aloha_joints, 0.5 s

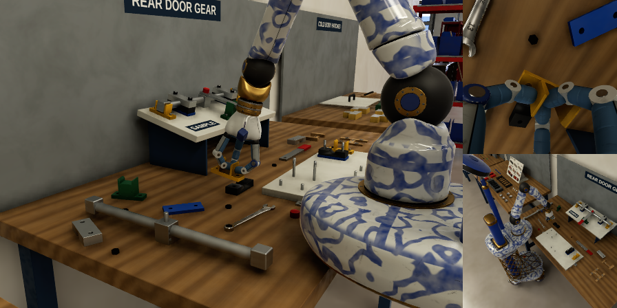R joints 2 23 -13 128 36 23 -43, 455 -56 77, 21 10 -97, 98 -6 20, 3, tips 0 -12 132, 8 6 130, -4 6 130. Torso joints 579. Base. Camera -27 742 376, 50 -82 -26, -85 -52 0
[0.030, 0.403, -0.225, 2.236, 0.629, 0.399, -0.747, 0.02, 0.000, -0.012, 0.132, 0.008, 0.006, 0.130, -0.004, 0.006, 0.130, 0.579, 0.000, 0.000, 0.000]

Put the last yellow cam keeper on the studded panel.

[0.400, 0.354, -0.224, 2.337, 0.681, 0.446, -1.191, 0.00, 0.000, 0.001, 0.124, -0.003, -0.001, 0.121, 0.007, -0.004, 0.118, 0.578, 0.000, 0.000, 0.000]
